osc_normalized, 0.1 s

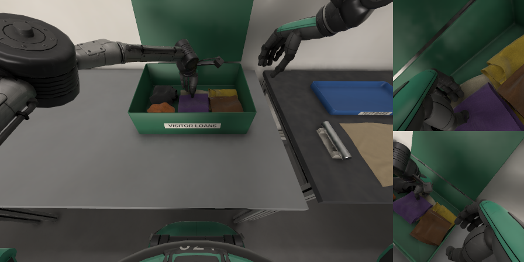R 537 -204 240, -7 25 -97, 97 26 0, 43, tips 15 18 125, 21 76 126, 4 76 125, -13 77 122, -27 78 109. L 664 17 46, -11 2 -99, -99 3 11, 25, tips 15 -27 124, 21 -67 126, 4 -67 126, -13 -67 122, -28 -69 110. Base. Head 0 46. Camera 139 0 474, 59 0 -81, 0 -100 0

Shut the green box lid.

[0.000, 0.000, 0.000, 0.000, 0.000, 0.000, 0.09, 0.000, 0.000, 0.000, 0.000, 0.000, 0.000, 0.000, 0.000, 0.000, 0.000, 0.000, 0.000, 0.000, 0.000, 0.000, 0.003, 0.001, 0.028, -0.012, -0.038, -0.013, 0.40, 0.000, -0.015, -0.001, 0.000, 0.019, -0.001, 0.000, 0.020, -0.001, -0.001, 0.012, 0.000, -0.002, 0.021, 0.000, 0.000, 0.000, 0.000, 0.000, 0.000]
